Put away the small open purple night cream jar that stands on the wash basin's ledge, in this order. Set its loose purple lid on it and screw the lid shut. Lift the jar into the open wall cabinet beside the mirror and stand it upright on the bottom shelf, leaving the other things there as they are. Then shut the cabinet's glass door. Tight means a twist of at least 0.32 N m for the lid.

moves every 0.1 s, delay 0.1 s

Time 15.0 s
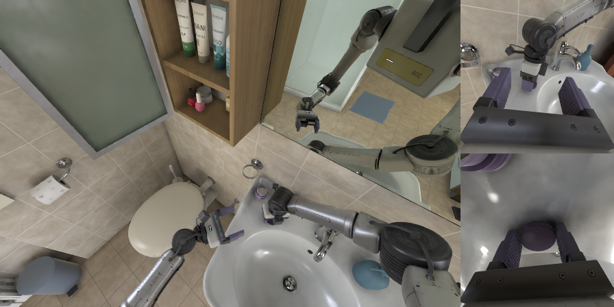C552 R545692319500600500600500509056e596603270 L508653304593500536536500407076e419658221 E510552

R500500500500500500490
R500498500500500500490
R500489500500500500490
R500476501
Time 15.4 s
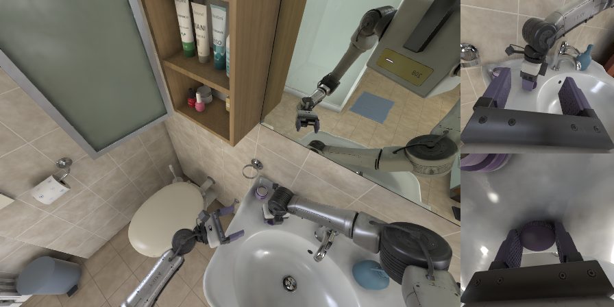C552 R545692319500600500600500509052e596603270 L508653304593500536536500407076e419658221 E510552

R499463507
R496458514501500500500
R491466530504500500500
R486480544506500500500
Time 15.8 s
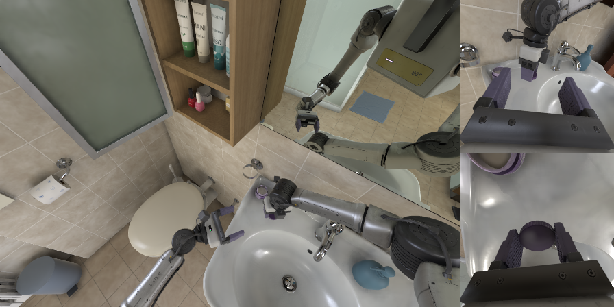C552 R545681320500600500600500509052e599596272 L508653304593500536536500407076e419658221 E510552

R484491550506499500500
R485496547506499500500
R490499535505500500500
R493500523504500500500
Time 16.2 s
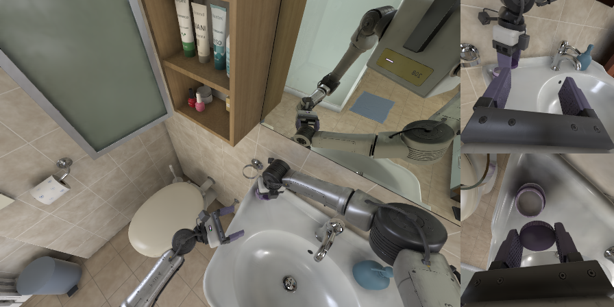C552 R540673338499600508600500510052e587595278 L508653304593500536536500407076e419658221 E510552

R497500511
hold
hold
hold
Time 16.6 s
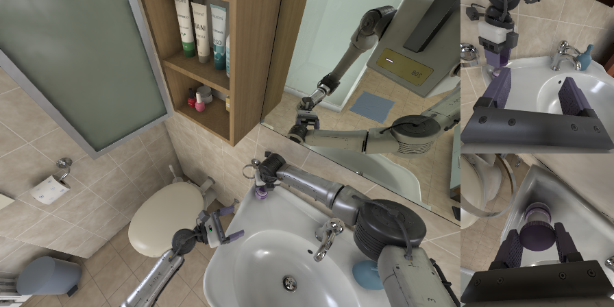C552 R537673346499599512600499510052e582595280 L508653304593500536536500407076e419658221 E510552

R500506501
R500512501
R500515500
R500514500
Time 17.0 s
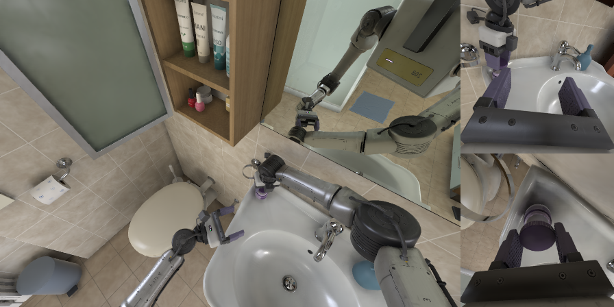C552 R537675347499599512600499510052e581597280 L508653304593500536536500407076e419658221 E510552

R501512500
R500510500
R500507500
R499505500500500501500
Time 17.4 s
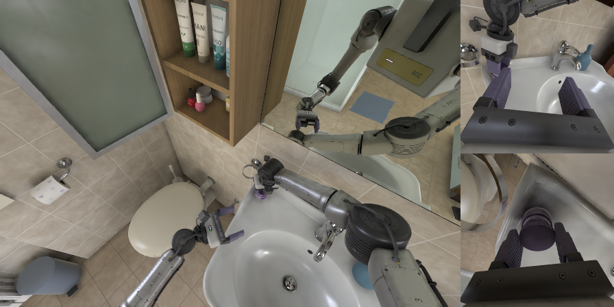C552 R537680347499599512600499509052e578600279 L508653304593500536536500407076e419658221 E510552

R500503502
R500502503
R500501502497500499500
R500502501493500499500
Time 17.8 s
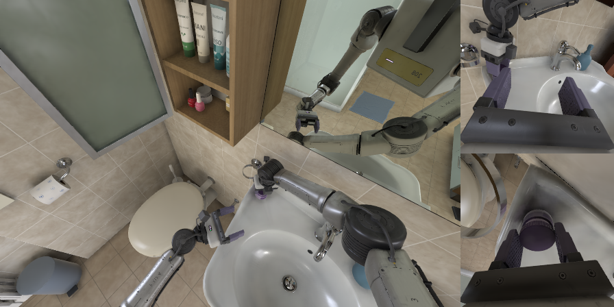C552 R537682347499599512600500509052e577601279 L508653304593500536536500407076e419658221 E510552

R500503501491501499500
R499503500492501499500
R499504499496500500500
R500506499
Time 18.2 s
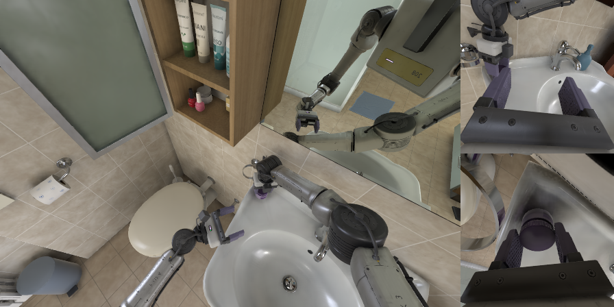C552 R537683348500600501600500509052e570602280 L508653304593500536536500407076e419658221 E510552

R501507499
hold
hold
R501507499500513500500
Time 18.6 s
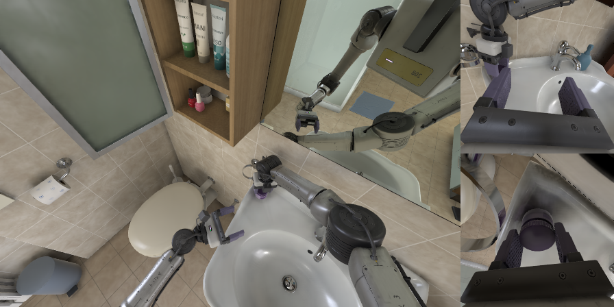C552 R537683348500600500600500509052e569603280 L508653304593500536536500407076e419658221 E510552

R501507499500527500500
R501507498500540500500
R501507498500549500500
R501507498500554500500
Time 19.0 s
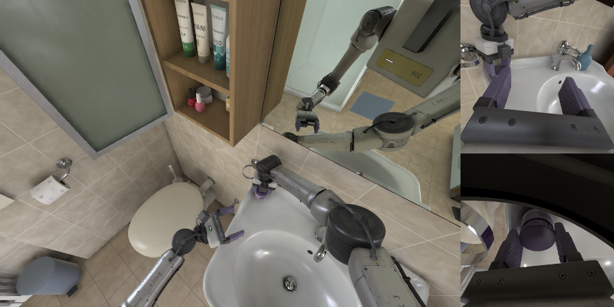C552 R537683348500600500595500468052e569603280 L508653304593500536536500407076e419659221 E510552

R500507498500555500500
R500507498500554500500
R500507498500554500500
R500507498500554500500
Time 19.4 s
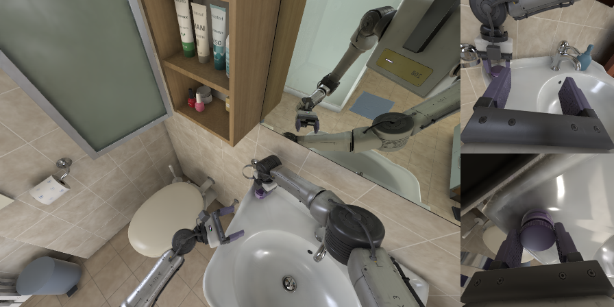C552 R537683348500600500553500415052e568603280 L508653304593500536536500407076e419659221 E510552

R500507498500553500500
R500507498500543500500
R500507498500530500500
R500507498500516500500
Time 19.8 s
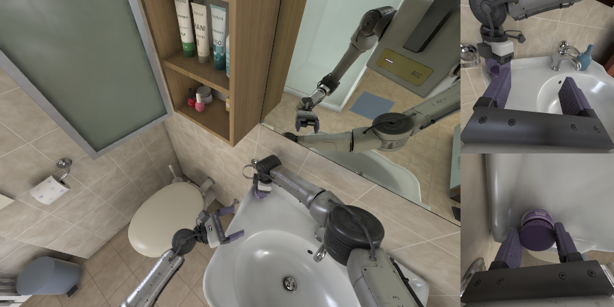C552 R537683348500600500481500402052e568604280 L508653304593500536536500407076e419658221 E510552

hold
R501507498500502500500
hold
hold
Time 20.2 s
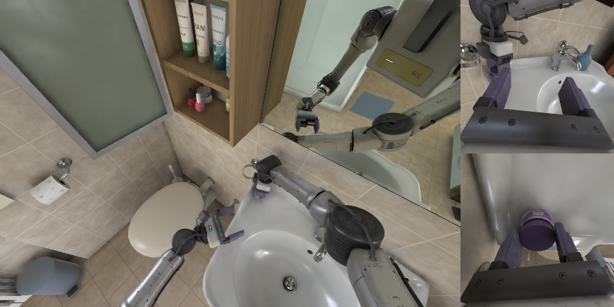C552 R537683348500600500471500404052e568604280 L508653304593500536536500407076e419658221 E510552

R500496497500498500500
R499485495500495500500
R497468494500492500500
R496457492500489500500
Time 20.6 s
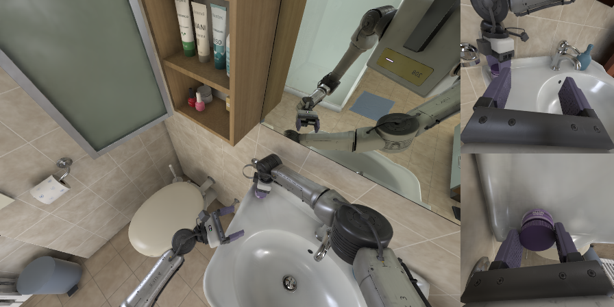C552 R537679346500600500476500403052e571602280 L508653304593500536536500407076e419658221 E510552

R492457484500485500500
R489463475499483500500
R487471468499482500500
R486476466499482501500e522480497
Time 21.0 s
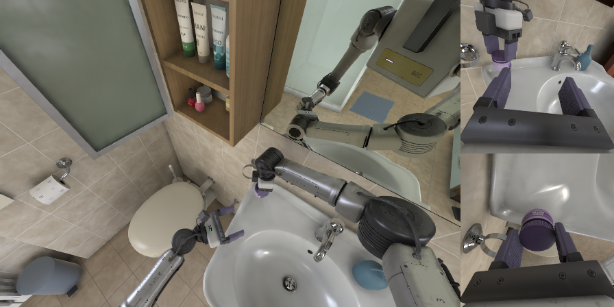C552 R533662339501600500497500400052e583592280 L508653304593500536536500407076e419658221 E510552

R485478464500482500500e518483497
R485479464500482500500e515485497
R484480464499482500500
R484481465499482500500
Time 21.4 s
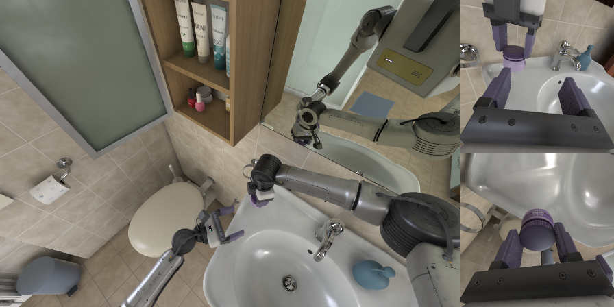C552 R527653324500600501523501403052e591585279 L508653304593500536536500407076e419658221 E510552

R483482467500484500500
R481485469500486500500
R475491474499490500500
R472497479499494500500
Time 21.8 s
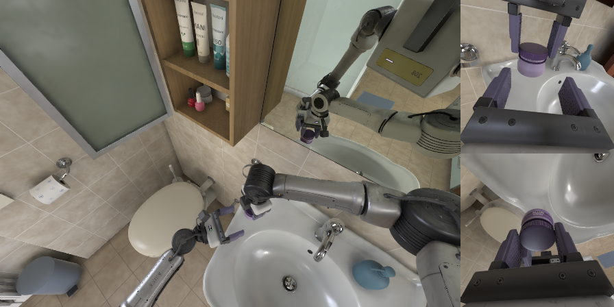C552 R519647310500600501544500410052e593581279 L508653304593500536536500407076e418658221 E510552

R473501486500497500500
R478502490
R483502493
R487502495
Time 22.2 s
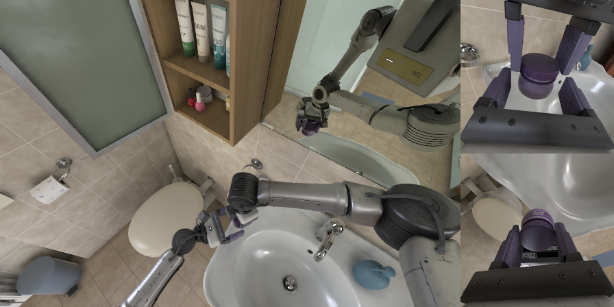C552 R509647305500600500547500412052e586582282 L508653304593500536536500407076e419658221 E510552

R492501497
R497500499
hold
hold
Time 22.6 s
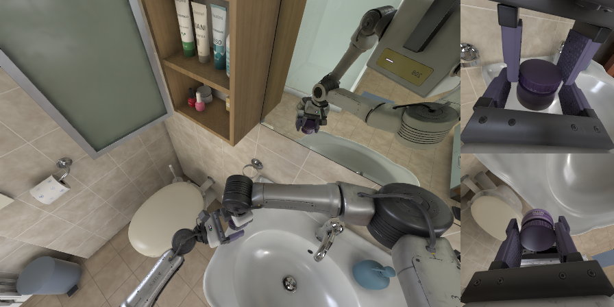C552 R506647304500600500547500412052e583582283 L508653304593500536536500407076e419658221 E510552

L500500500500500500472
hold
hold
hold
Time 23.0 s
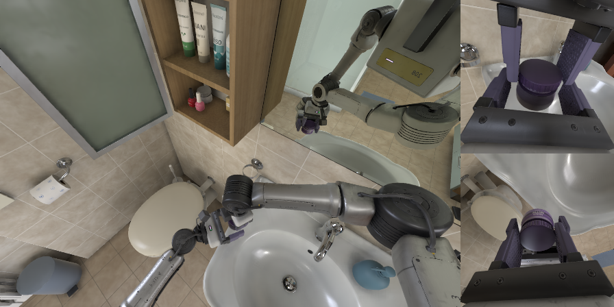C552 R506647304500600500547500412052e583582283 L508653304593500536536500407076e419658221 E510552

hold
hold
hold
L500500500
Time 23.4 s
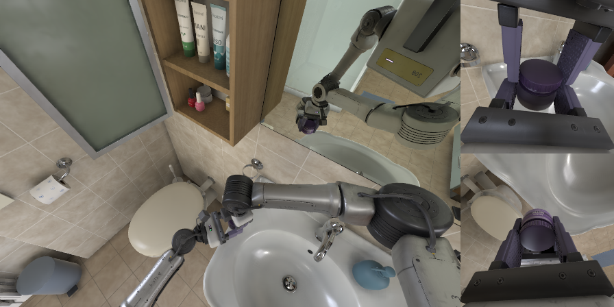C552 R506647304500600500547500412052e583582283 L508653304593500536536500407055e419658221 E510552

R500500500500507500500 L500500500500500500493
R500500500500519501500
R499500500500533501500
R500500500500545500500
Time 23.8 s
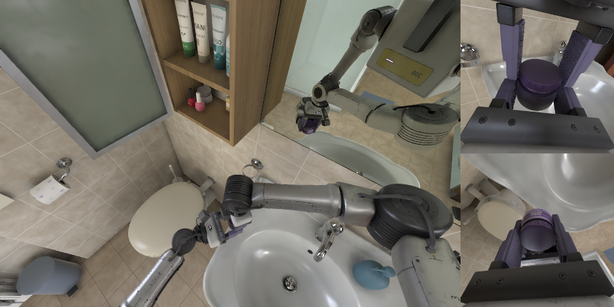C552 R506647303500600500531500405052e583583282 L508653304593500536536500407055e419658221 E510552

R500500501500551500500
R500500501500553500500
R500500501500554500500
R500500501501554500500
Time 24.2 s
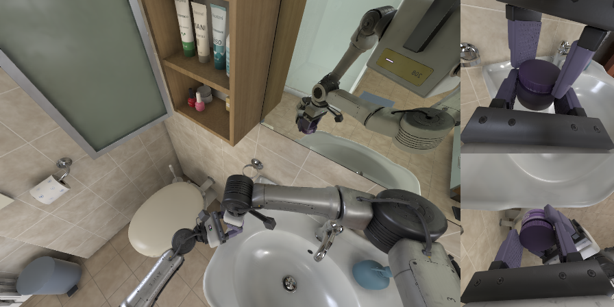C552 R506647303500600500459500409052e584587282 L508653304593500536536500407055e418658221 E510552

R500500501501554500500
R500500501500554500500e501507498
R500500501500554500500
R500500501501554500500
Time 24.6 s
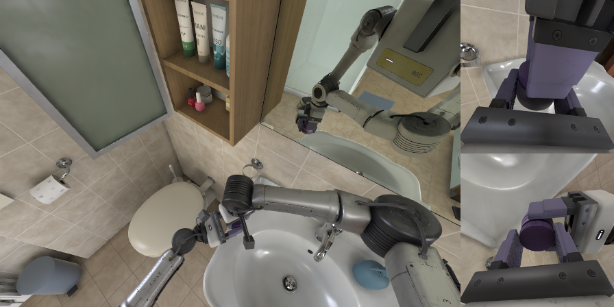C552 R506647303500600499407500464052e584591281 L508653304593500536536500407055e419658221 E510552

R500500501501553500500
R500500501500553500500
R501500502500554500500
R501500502501554500500
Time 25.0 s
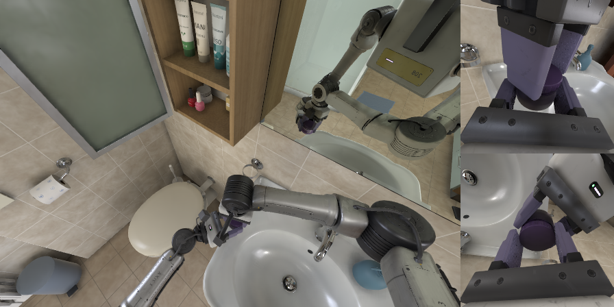C552 R506647303500600499408500539052e584595279 L508653304593500536536500407055e419658221 E510552

R501500501501548499500
R501500502501537499500
R500500502501525500500
hold
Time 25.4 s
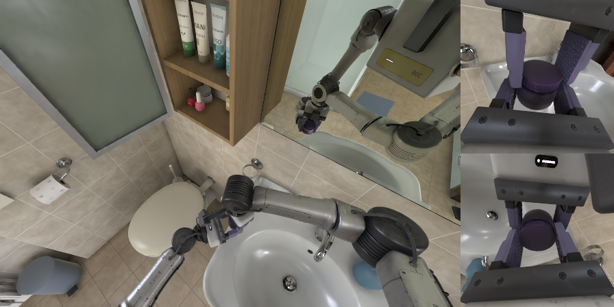C552 R506647303500600500445500584052e584600278 L508653304594500534534500406054e418658222 E510552

hold
hold
R500500500500500500500
hold
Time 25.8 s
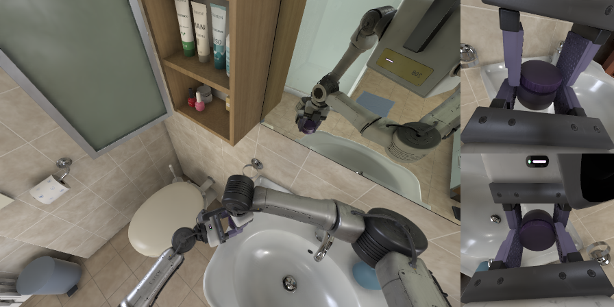C552 R506647303499600500449500586052e584601277 L508653304594500534534500406054e418658222 E510552

hold
hold
R500500501500501500516 L499500501500499500490
hold
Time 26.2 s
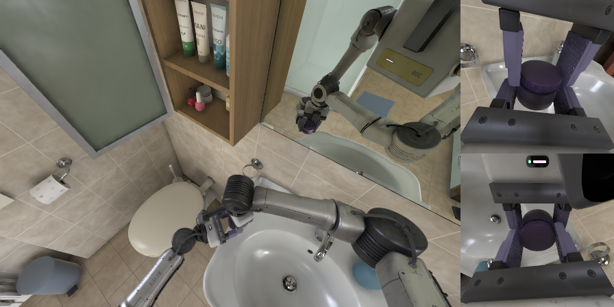C552 R506648303499600499448500586052e584601277 L508653304594500535535500406054e418658221 E510552

hold
L500500500
hold
hold
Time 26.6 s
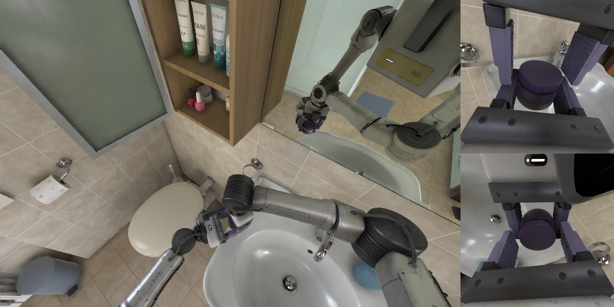C552 R506647303499600499449500586068e584601277 L508653304593500536536500407054e418658221 E510552

R500496500500501500500
R500488500501502499500
R504478501
R511470503504499500500
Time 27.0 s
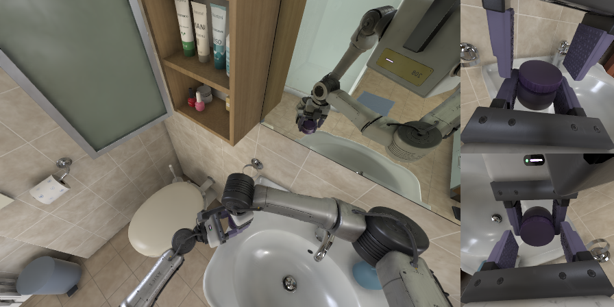C552 R506645303500600500451500587068e584600278 L508653304593500536536500407054e418658221 E510552

R523470506507497500500
R536479508511495500500
R544488510514494500500 L498498502500499500500
R548491510515494500500 L493492507500497500500
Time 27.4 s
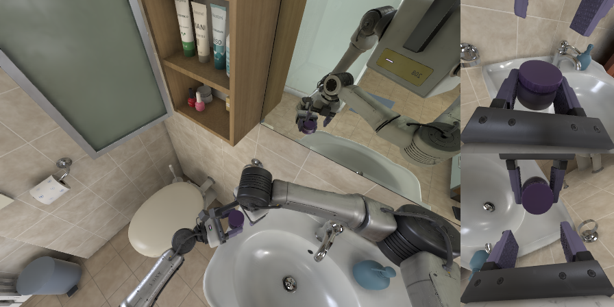C552 R517634306499599512446489584068e593593276 L508653304593500536536500407054e418658221 E510552

R546492510514493500500 L485484514500495500500
R541493509513494500500 L478477522500493501500
R533494508511495500500 L473472528500491501500
R524496506508497500500 L471469530499490500500
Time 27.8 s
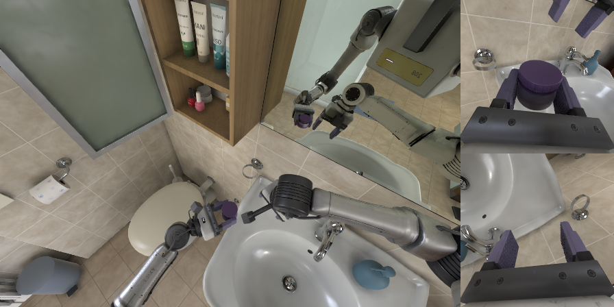C552 R536631310497595532439473575068e611590266 L501646311590501543543500410054e415657223 E510552

R515497504505498500500 L471468531499489500500
Re507497495 L472467531500489501500
L473466532500490501500
L475465532500490500500
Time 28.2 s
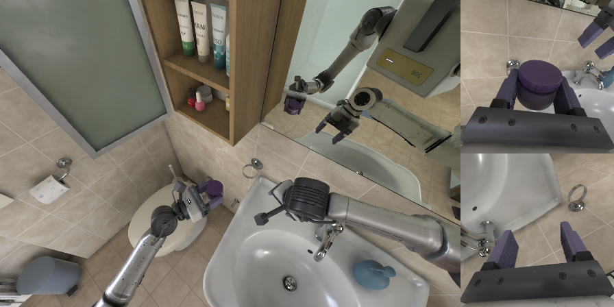C552 R541630311496593537437469571068e617589261 L489632324583503556556500417054e413656229 E510552

L477465533499490500500
L481464532499490500500
L483461533500490501500
L486460533500491501500e528495532
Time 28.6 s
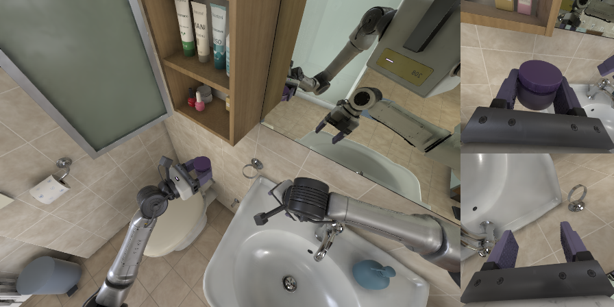C552 R541630311496593537437469571068e617588261 L480617338574504567567499426054e418655239 E510552

L488461532500491501500e536494533
R501500500 L491465529500492500500e539492531
L492471524500493500500e533491527
L494479517499495500500e528492520
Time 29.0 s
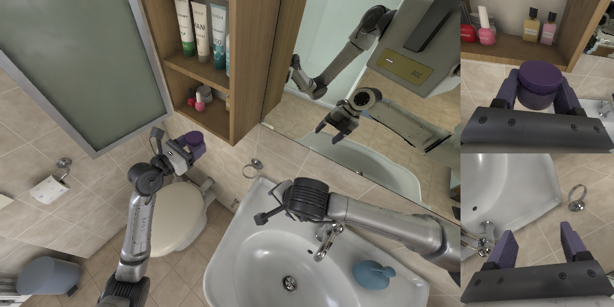C552 R541630311496593537437469571068e617588261 L475602350565504575576500434054e431653252 E510552

L496487510e522495512
L499494504500499500500
hold
hold
